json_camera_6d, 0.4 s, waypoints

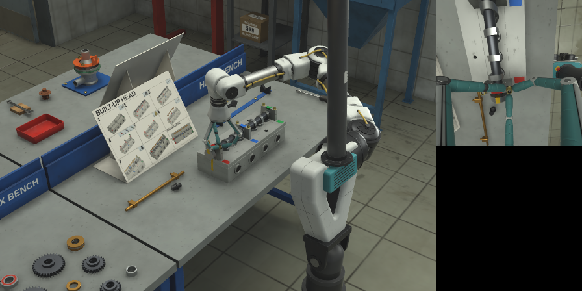R 7 22 2294, 2 84 54, 29 51 -81, 16, tips 0 -14 168, 13 7 168, -12 7 167. Base. Camera 1388, -2 -84 -54
{"arm": {"position": [0.007, 0.022, 2.294], "rotation": [0.955, -0.178, 0.235, 0.295, 0.514, -0.805], "gripper": 0.016, "thumb": [0.000, -0.014, 0.168], "index": [0.013, 0.007, 0.168], "middle": [-0.012, 0.007, 0.167]}, "base": [0.000, 0.000, 0.000]}

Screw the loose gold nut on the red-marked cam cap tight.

{"arm": {"position": [0.006, 0.022, 2.294], "rotation": [0.348, -0.519, 0.781, 0.937, 0.173, -0.303], "gripper": 0.008, "thumb": [0.000, -0.009, 0.168], "index": [0.009, 0.004, 0.168], "middle": [-0.008, 0.005, 0.167]}, "base": [0.000, 0.000, 0.000]}
